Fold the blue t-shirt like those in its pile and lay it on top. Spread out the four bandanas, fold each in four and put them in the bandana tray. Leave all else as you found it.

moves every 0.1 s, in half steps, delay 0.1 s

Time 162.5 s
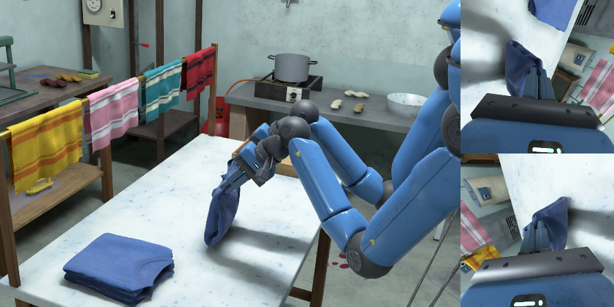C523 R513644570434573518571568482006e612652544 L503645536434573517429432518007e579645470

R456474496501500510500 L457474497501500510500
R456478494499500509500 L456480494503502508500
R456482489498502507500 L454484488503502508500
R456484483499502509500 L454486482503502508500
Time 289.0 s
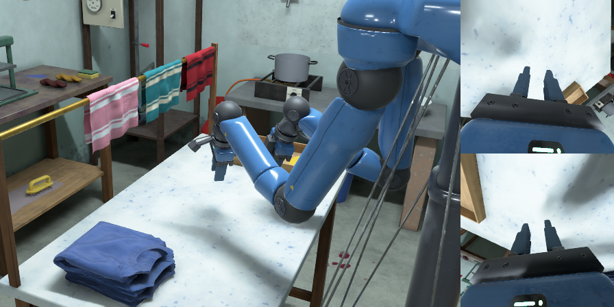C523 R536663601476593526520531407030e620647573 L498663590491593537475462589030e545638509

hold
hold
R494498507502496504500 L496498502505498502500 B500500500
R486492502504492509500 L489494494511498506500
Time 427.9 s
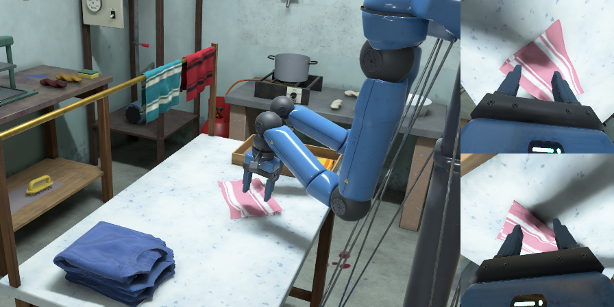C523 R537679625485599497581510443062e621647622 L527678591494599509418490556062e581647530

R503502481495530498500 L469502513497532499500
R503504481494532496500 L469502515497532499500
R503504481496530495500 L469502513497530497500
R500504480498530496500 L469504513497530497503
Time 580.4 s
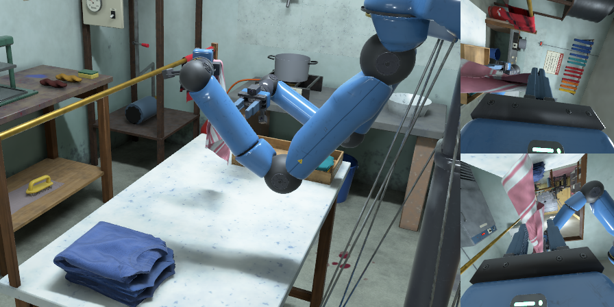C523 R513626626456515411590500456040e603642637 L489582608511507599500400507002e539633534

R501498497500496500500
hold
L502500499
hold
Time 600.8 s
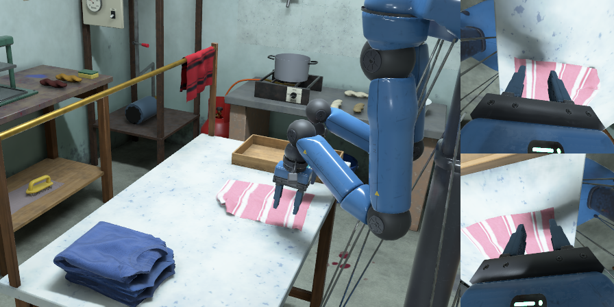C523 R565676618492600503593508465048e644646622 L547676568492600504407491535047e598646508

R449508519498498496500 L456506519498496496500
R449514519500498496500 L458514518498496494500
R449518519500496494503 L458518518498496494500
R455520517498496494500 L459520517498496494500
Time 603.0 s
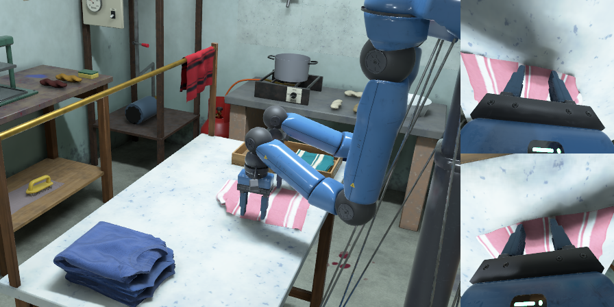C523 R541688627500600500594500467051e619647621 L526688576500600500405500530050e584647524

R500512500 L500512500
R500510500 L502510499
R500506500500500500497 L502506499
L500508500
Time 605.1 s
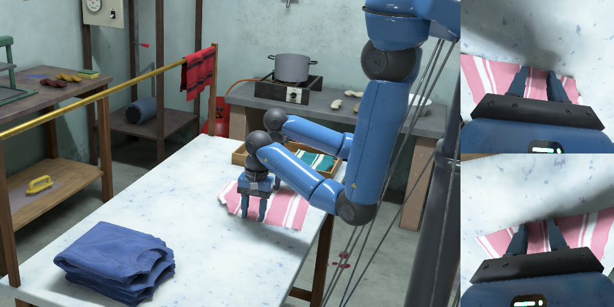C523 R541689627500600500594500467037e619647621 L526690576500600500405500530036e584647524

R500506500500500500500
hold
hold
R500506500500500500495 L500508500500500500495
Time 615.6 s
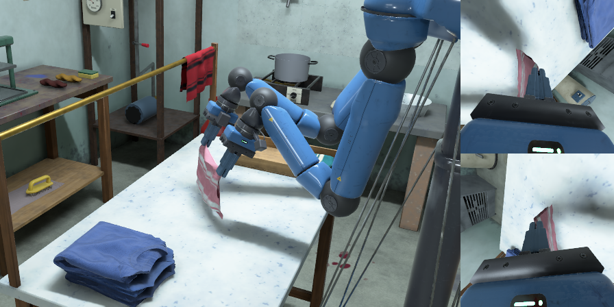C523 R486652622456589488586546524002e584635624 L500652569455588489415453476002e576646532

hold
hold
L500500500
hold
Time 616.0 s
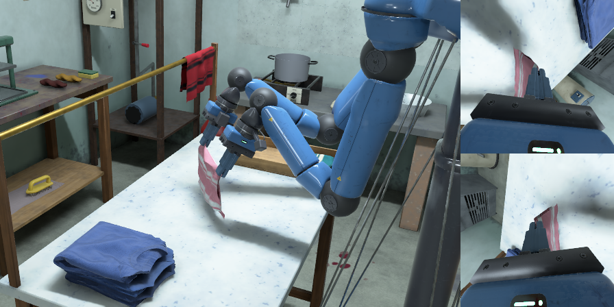C523 R486652622456589488586546524002e584635624 L500652569454588489415453476002e576646532

hold
hold
hold
hold
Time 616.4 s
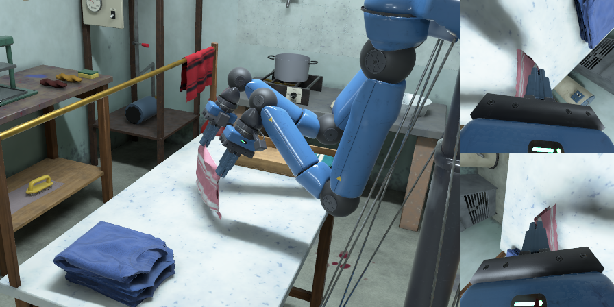C523 R486652622456589488586546524002e584635624 L500652569454588489415453476002e576646532

hold
hold
hold
hold
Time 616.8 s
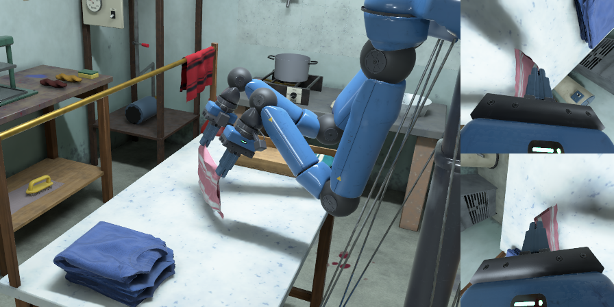C523 R486652622456589488586546524002e584635624 L500652569454588489415453476002e576646532

hold
hold
hold
hold
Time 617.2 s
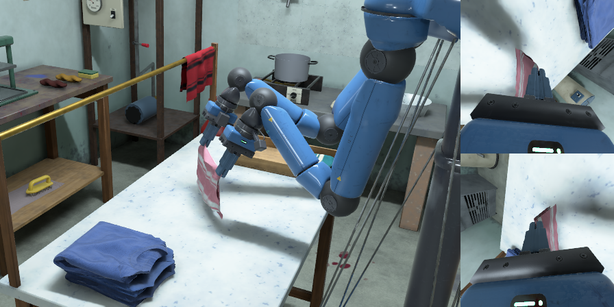C523 R486652622456589488586546524002e584635624 L500652569454588489415453476002e576646532

hold
hold
R503504501 L504504500
R507510501 L510510502
R514516503 L515516505497500499500
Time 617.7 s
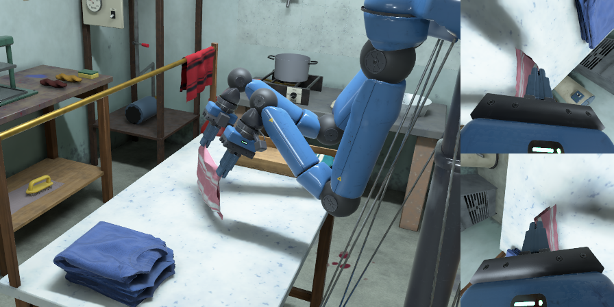C523 R486653622456589488586546524002e584635624 L501653569454588489415453476002e576646532

R519522505499500503500 L519522505
R525524507 L525524507
R532522508 L529522507
R534520509 L534520508
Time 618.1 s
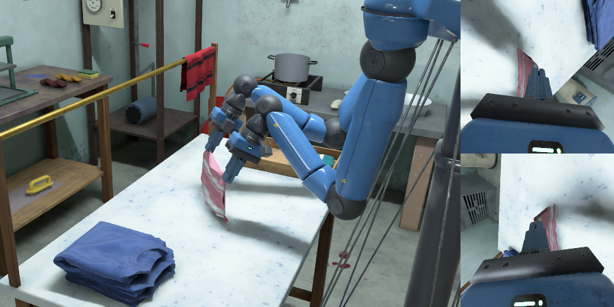C523 R491658624455588488585547523002e589638624 L506658571455588487415453476002e579647529

R536520509 L536518509
R536520509 L535520511
R534520509 L535520511
R532522510 L532522510
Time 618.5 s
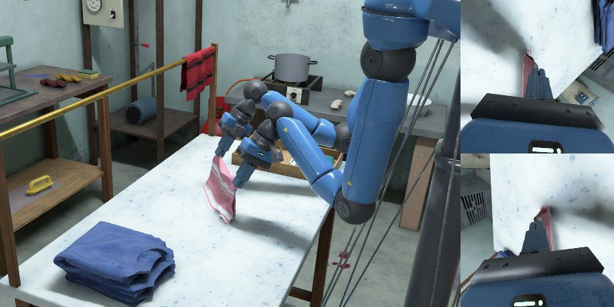C523 R500663626455588488585547523002e600642624 L514663573455588487415453476002e585647524

R532524510 L532524508
R532524508 L532524508
R532526508 L532524508
R532526508 L531526507
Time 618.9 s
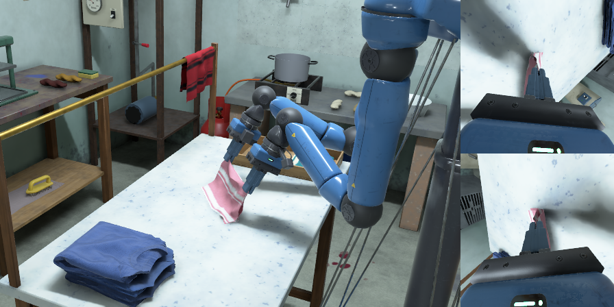C523 R506668628455588488585547523002e606644624 L521668575455588487415453476002e587647521

R532526508 L530528509
R530526509 L530528509
R529528507 L530526509501500497500
R529528507501500497500 L529528507
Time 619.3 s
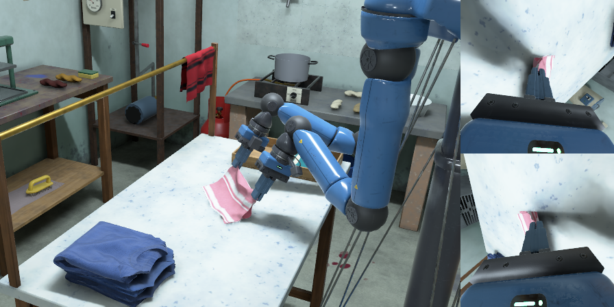C523 R514675630455588488585547523002e616646623 L528675577455589488415454476002e590647517

R529528507 L531528507501500497500
R530528509501500497500 L531528507501500497500
R530526509500500496500 L530526509502500495500
R532524508502500495500 L530524509502500495500
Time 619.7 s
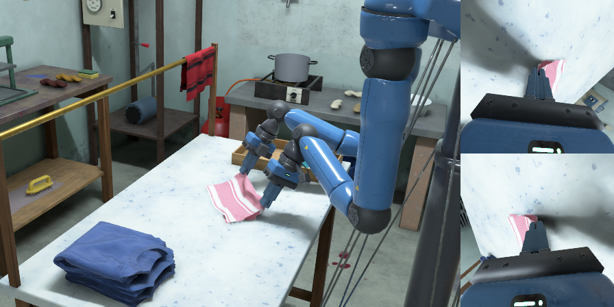C523 R520680632457589488586545524002e620647622 L534681579457589488414455476002e590647515

R532522508502500495500 L532522508502500495500
R532518508 L532518508502500495500
R527514508500498496500 L527514508500500496500
R522510506 L520510507500500496500
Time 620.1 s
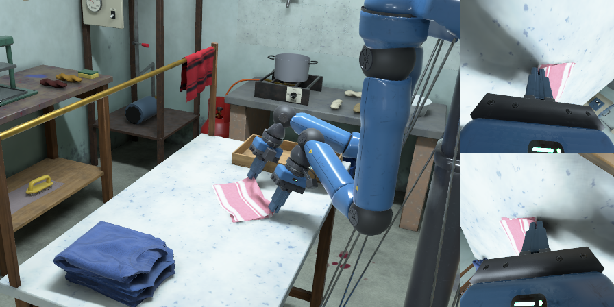C523 R527685634460591489588541524002e627647621 L542686581460591489412459476002e590647513

R514506503501500497500 L515506505
R505502502 L507502501501500497500
hold
R500500500
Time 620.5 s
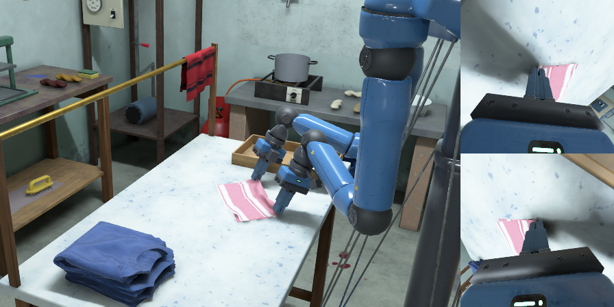C523 R529686634461591489588540524002e628647621 L544686581462592490411461476002e590647513

hold
R500500500500500500512 L500500500500498500512
R500500500499500498500 L500500500504498498500
R500500500498500496522 L502500499509500496522
R503500501500500494500 L503500501508500494500
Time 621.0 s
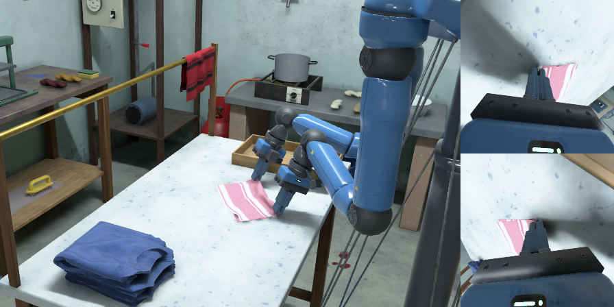C523 R529686634462592489588540524002e628647621 L544686581463592490411461475010e590647513

R507498501501500491521 L505500502503500492500
R510500502504500488500 L510502502504502488500
R515502505504500483500 L515502505505502485500
R519502505505500481500 L519502505505500481500
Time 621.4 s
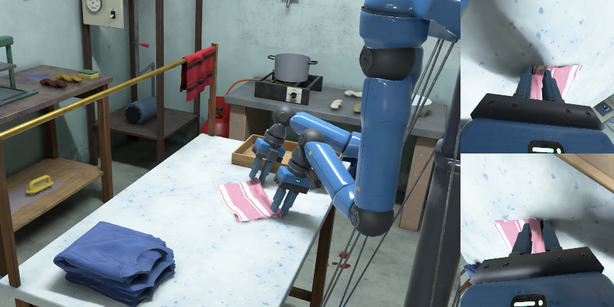C523 R530686635468594490591534524026e625647622 L545687582469595495409468473024e591647512

R524500505507498480500 L525500507506500478503
R526500506506498478500 L527500508506500478500
R527500508506500478500 L525500507507502480500
R516500506 L515500505
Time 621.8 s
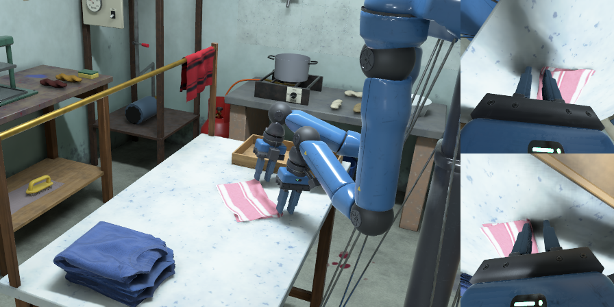C523 R535687636483598493595518526026e621647622 L550687583484599499405484473027e591647513

L507500501500500496500
R502500499
hold
hold
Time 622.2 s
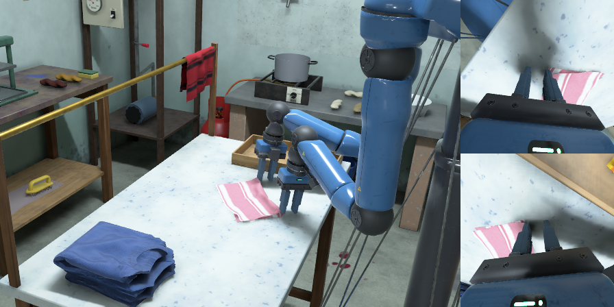C523 R538687637488599495596513526026e620647623 L552687584490599500404490473027e591647513

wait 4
R499500498
hold
hold
hold
R505490502497502499504 L497490499503502503503
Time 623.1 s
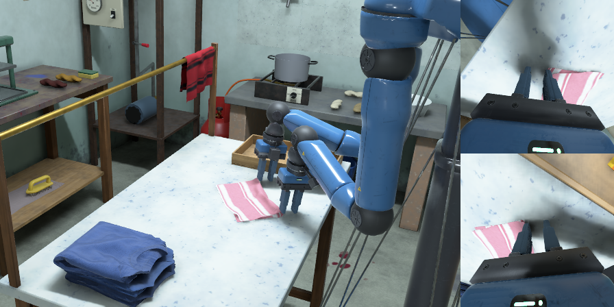C523 R537687636488599495596513526026e620647623 L552687584490599500404490473027e591647513

R510480502497506497511 L497480499504506505510
R510476502495510498500 L496476500503510503500
R511476500496514500517 L493476499503514503509
R506480493496522502500 L484480498501520502500
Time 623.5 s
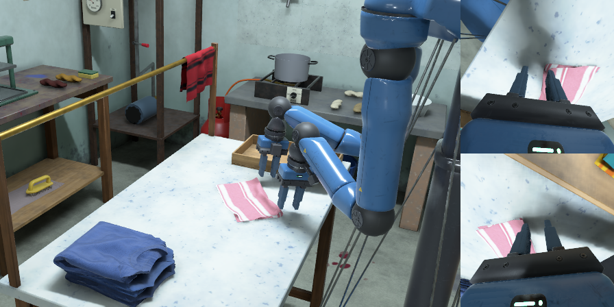C523 R539683637489599493597512520038e620647623 L551683584487599504403488478043e592647512

R501486487496528502505 L475484497498526501505
R499488481498530501500 L470486500498530501500
R495490478498532501504 L465488499500532500504
R494492474498534501500 L463492500500534500500
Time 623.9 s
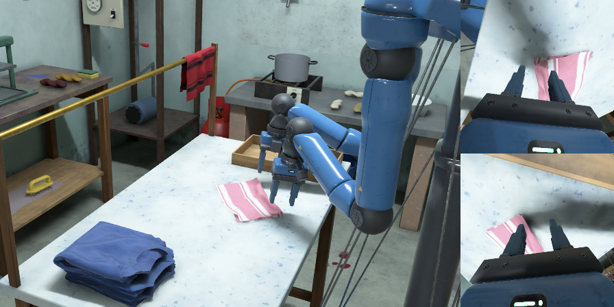C523 R539679633486599494599514495052e622647622 L544679583488599507401488502052e591647515

R493494473498534501503 L462494503498534501503
R494496474498532501500 L464494507498534501500
R495498478498532501503 L464496508498532501503
R498500479496532500500 L466498512498532501500
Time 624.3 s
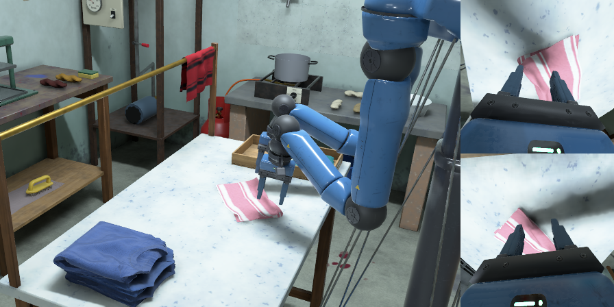C523 R538678628484599496595514473058e622647622 L537678584490599509404488525058e589647519

R500500480495530498504 L470500512497532499504
R501500482497530497500 L469500513497532499500
R499502483497530497500 L467502514498530501500
R499502483495530498500 L469502513497530499500
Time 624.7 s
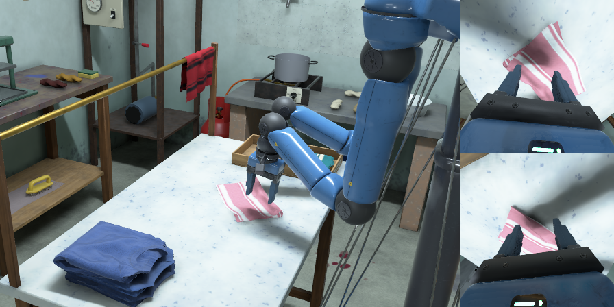C523 R538679624485599497586512450062e622647621 L530678587493599509413489548062e584647525

R501502482495532498504 L469502513497532499505
R501502482495532498500 L467502514499532498500
R501504482494530496500 L469502513497530499500
R502504480496530495500 L470502512497530499500
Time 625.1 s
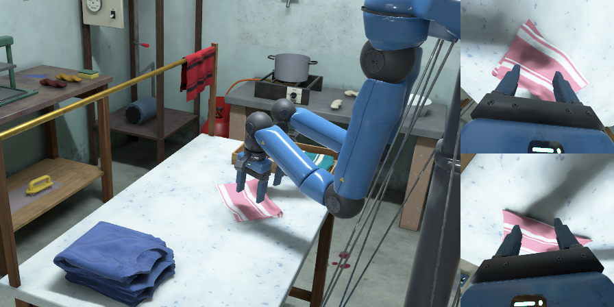C523 R538679620486599497571508430066e622647621 L523679590496600509427491568067e578646530

R502504480497530497503 L471504514497532497500
R501504478497530497500 L473506513497530497500
R501506478498530496500 L474506515497530497503
R503506477500528494500 L477506518497530497500
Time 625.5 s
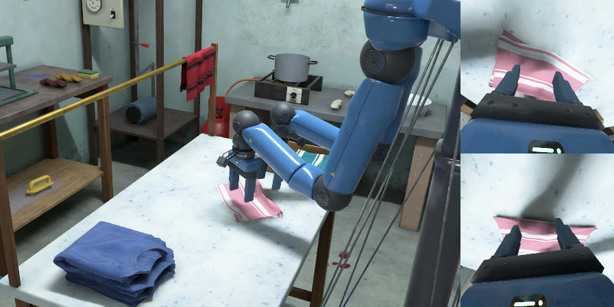C523 R538681614489599498551504414069e621647620 L516680594501600506448495586067e570644537

R503506477499528492500 L478508520498530494500
R503508477499528492500 L483510520498528494500
R502508480498524494500 L485508517497524497500
R502504484498516496500 L490506513497518497500
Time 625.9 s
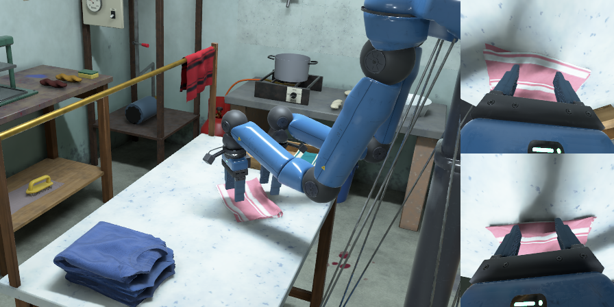C523 R539682610493600499534501406069e619647620 L512682598505600503466499594070e566642542

R502502488498510496500 L493502509499512498500
R501502493499506498500
L498500501
hold
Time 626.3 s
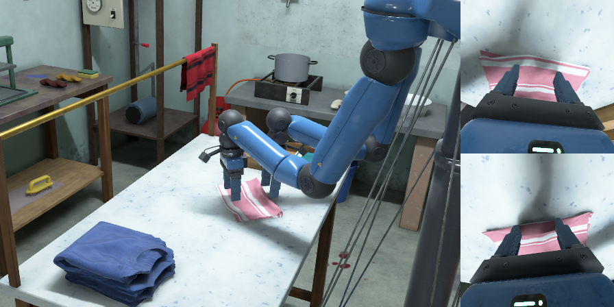C523 R539683608495600499527500404069e618647619 L510683599507600502473500596070e563641544

hold
R496500502 L502500499
R494502500 L502504499499500498500
R491506499 L502506499500500496500
R488510498 L499508498501500497497
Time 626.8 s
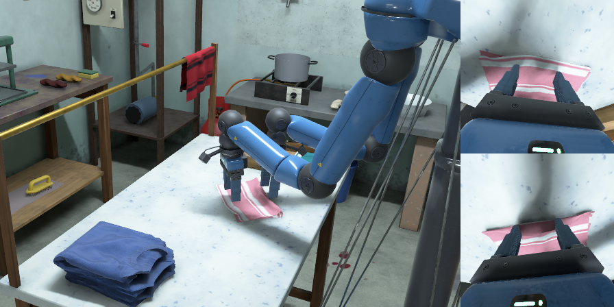C523 R539683608495600498527500404069e618647619 L511683599507600502473500596070e563641544

R488512498 L499512498501500497497
R491512499 L501514497501500497497
R493514499 L502514499
R496514500500500500497 L502514499
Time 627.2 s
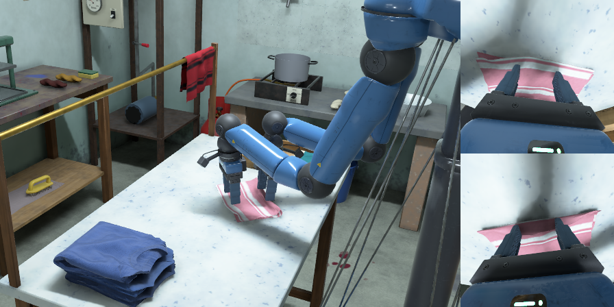C523 R536686607495600498527500404069e616646619 L510686599510599503473500596067e563641544

R498514501500500500508 L500514500
R500514500 L500512500
R502512499 L500510500
R500508500500500500490 L500508500
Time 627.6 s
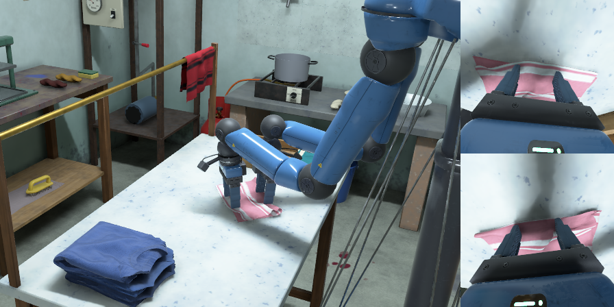C523 R535689607495600498527500404068e616646619 L511689599510599503473500596067e563641544

R500506500500500500500 L500508500499500498500
hold
hold
hold
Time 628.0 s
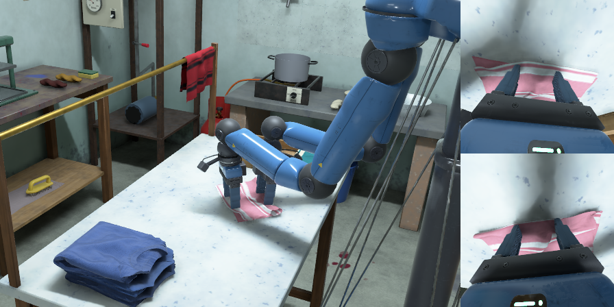C523 R535689607495600499527500404067e616646619 L511689599510599503473500596067e563641544

R500506500500500500510
hold
hold
hold
hold
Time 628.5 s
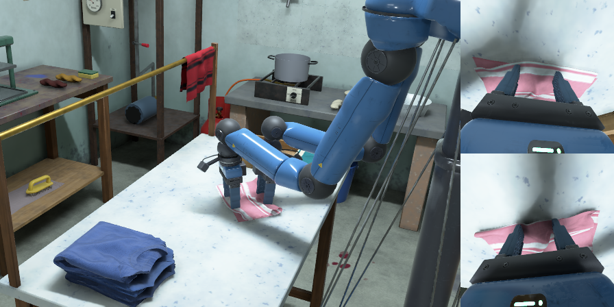C523 R536689607495600499527500404059e616646619 L511689599510599503473500596067e563641544

hold
hold
R501506502499500498495 L500508500499500498496
hold
R500506500500500500494
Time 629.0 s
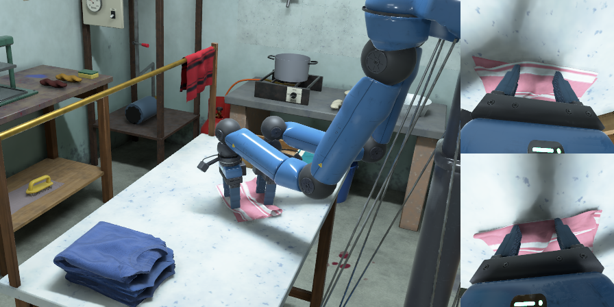C523 R536689607495600498527500404069e616646619 L511689599510599503473500596067e563641544

hold
hold
hold
R501506502499500498497 L501508497500500500496
hold
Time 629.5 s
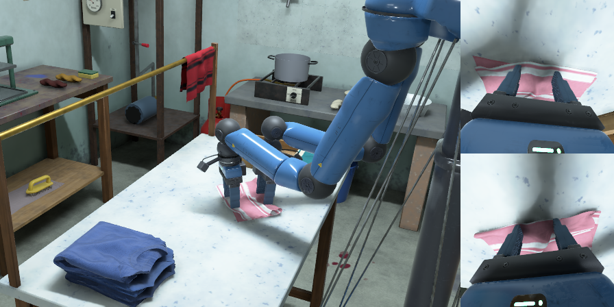C523 R536689607495600499527500404063e616646619 L511689599510599503473500596063e563641544

hold
L500508500
R500506500500500500496 L500508500499500498496
hold
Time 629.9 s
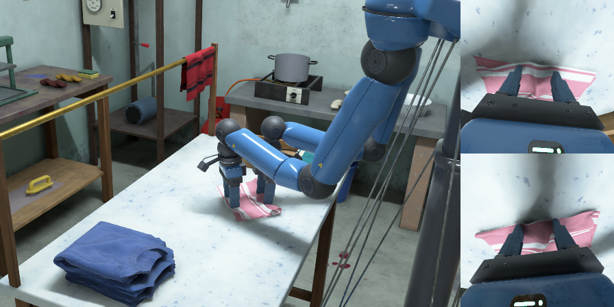C523 R536689607495600499527500404056e616646619 L511689599509600503473500596055e563641544

hold
hold
R500506500499500498495 L501508497499500498496
hold
hold
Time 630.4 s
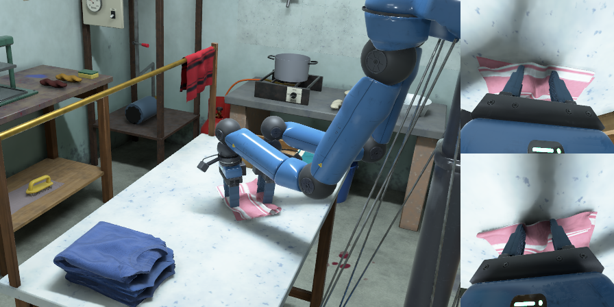C523 R536689607495600499527500404051e616646619 L510689599510599503473500596052e563641544

hold
R500506500500500500497 L502508499499500498496
hold
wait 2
R501506502500500500495 L502508499499500498495
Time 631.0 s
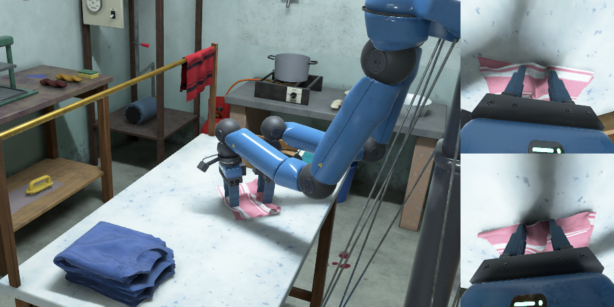C523 R536689607495600499527500404048e616646619 L511689599510599503473500596048e563641544

hold
hold
hold
R500506500499500498496 L501508497500500500496
hold
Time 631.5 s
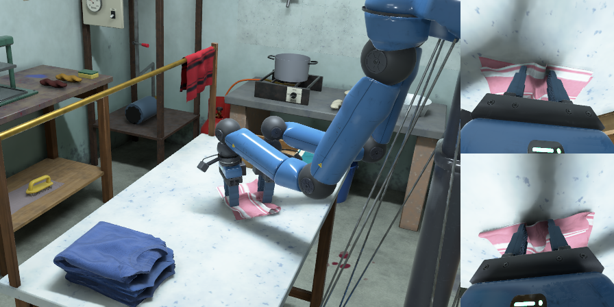C523 R536689607495600499527500404043e616646619 L511689599510599503473500596043e563641544

L500508500499500498500
hold
hold
hold
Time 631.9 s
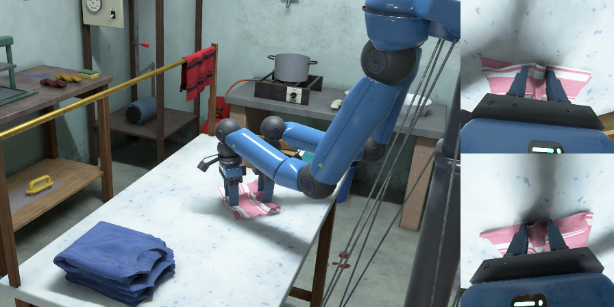C523 R536689607495600499527500404039e616646619 L511689599510600503473500596039e563641544

hold
hold
R500506500500500500495 L501508497499500498496
hold
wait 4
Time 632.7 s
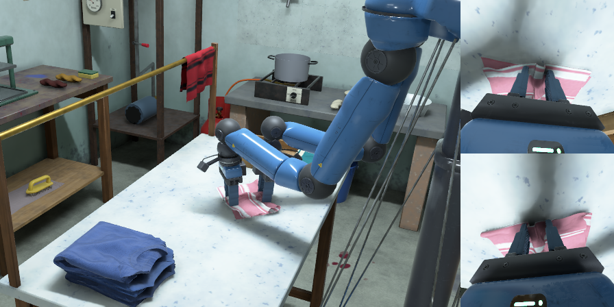C523 R536689607495600499527500404035e616646619 L511689599510599503473500596035e563641544

R501506502500500500496 L500508500499500498495
hold
hold
hold
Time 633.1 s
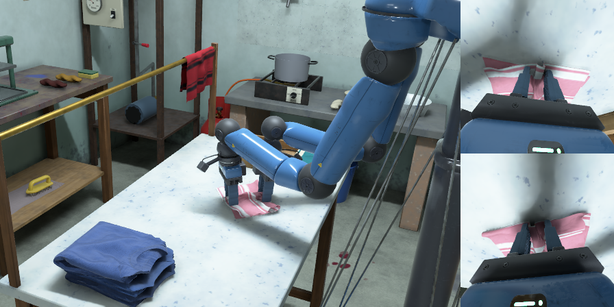C523 R536689607495600499527500404031e616646619 L511689599510599503473500596030e563641544

R500506500499502498495 L501508497500500500495
hold
R500506500500500500500
hold
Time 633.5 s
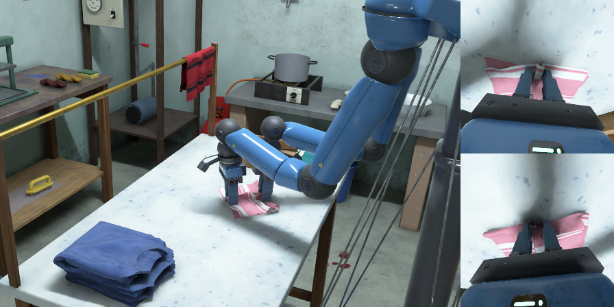C523 R536689607495600499526500404026e616646619 L511689599509600503473500596026e563641544

R500506500500500500495 L500508500499500498496
hold
hold
hold
R501506502499500498496 L502508499499500498495
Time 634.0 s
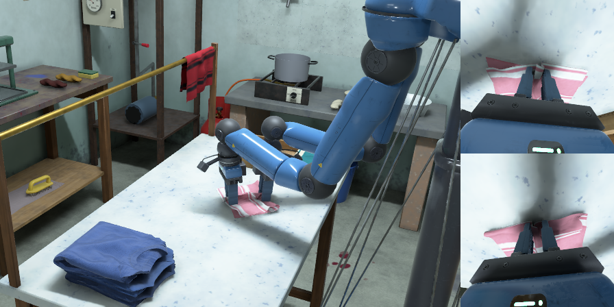C523 R536689607494600499527500404021e616646619 L511689599510599503473500596022e563641544

hold
hold
hold
R501508502502500499495 L502508499500500500495
hold
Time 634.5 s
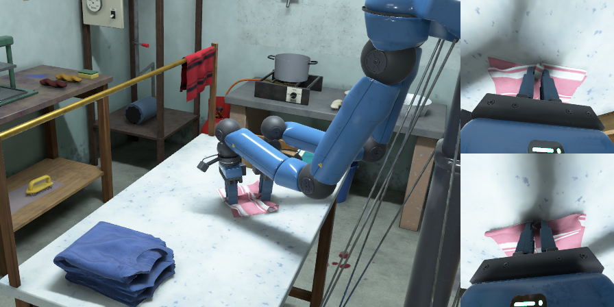C523 R536689607495600498527499404018e616646619 L511689599510599503473500596017e563641544

L499508498499500498500
hold
R501508502499500498495 L500508500499500498496
hold
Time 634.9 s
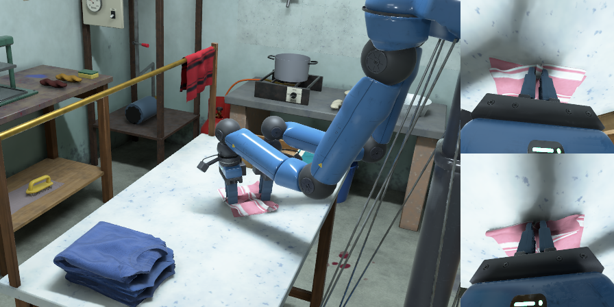C523 R535689607494600498527500404014e616646619 L511689599510599503473500596013e563641544

hold
R501506502502500499500
R501506502502500499497 L500508500500500500495
hold
